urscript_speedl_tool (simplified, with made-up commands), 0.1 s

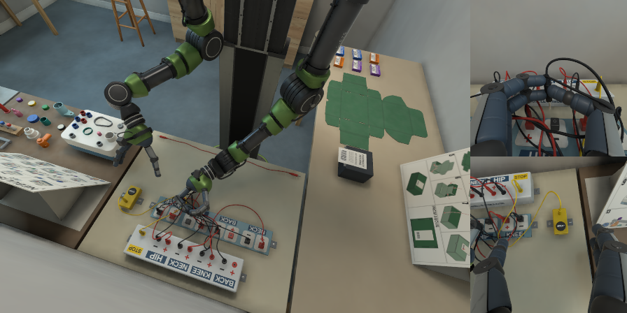R -293 667 354, -15 80 -57, -96 2 28, 126, tips 0 -75 145, 12 74 147, -12 74 147. L -111 699 204, -24 -2 -97, -96 12 24, 1, tips 0 7 126, 12 -13 132, -12 -9 131. Base. Camera 810, 5 85 52, 100 -6 0

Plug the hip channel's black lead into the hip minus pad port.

right: speedl(in_tool([0.000, 0.000, 0.000, 0.00, 0.00, 0.00]), a=5)
right: rq_move(0)
right: set_thumb([0.000, 0.000, 0.000])
right: set_index([0.000, 0.000, 0.000])
right: set_middle([0.000, 0.000, 0.000])
left: speedl(in_tool([-0.044, 0.005, 0.011, 0.04, -0.13, -0.04]), a=5)
left: rq_move(255)
left: set_thumb([0.000, 0.000, 0.000])
left: set_index([0.000, 0.000, 0.000])
left: set_middle([0.000, 0.000, 0.000])
set_base([0.000, 0.000, 0.00])
